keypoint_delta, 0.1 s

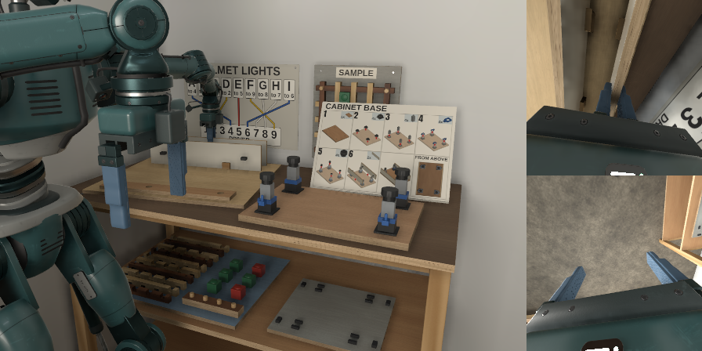R -139 189 530, 0 100 0, 37 0 93, 110. L -200 375 1704, -1 100 0, 27 0 96, 12. Base. Camera 462, 0 29 96, 100 0 0

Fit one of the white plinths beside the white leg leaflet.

R500500500 L500489500499500495501500505 B500500500
